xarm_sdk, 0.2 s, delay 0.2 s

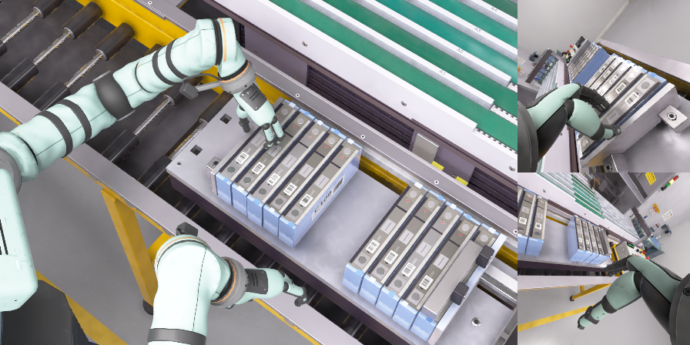R 561 -44 393, 0 0 -100, 100 0 0, 81, tips 13 -10 103, 18 89 104, 3 90 105. L 594 305 282, -1 1 -100, -71 71 1, 37, tips 14 -15 105, 19 -64 106, 4 -65 106. Camera 518 -442 1498, 5 48 -87, 99 -12 -1
right.set_servo_cartesian([561.2, -43.7, 393.0, -179.8, 0.1, 90.1])
right.set_gripper_position(850)
right.move_thumb(12.6, -10.3, 103.3)
right.move_index(17.8, 89.0, 104.3)
right.move_middle(3.4, 89.6, 105.3)
left.set_servo_cartesian([594.1, 304.9, 282.0, 179.4, 0.0, -135.0])
left.set_gripper_position(385)
left.move_thumb(13.8, -15.4, 104.8)
left.move_index(19.2, -64.2, 105.6)
left.move_middle(4.3, -64.9, 105.6)

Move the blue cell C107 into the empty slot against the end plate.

right.set_servo_cartesian([561.0, -43.7, 393.6, -179.9, 0.1, 90.1])
left.set_servo_cartesian([593.8, 305.1, 283.4, 179.3, 0.0, -135.0])
left.set_gripper_position(493)
left.move_thumb(13.1, -8.9, 104.7)
left.move_index(17.6, -68.5, 105.6)
left.move_middle(3.3, -68.9, 105.6)
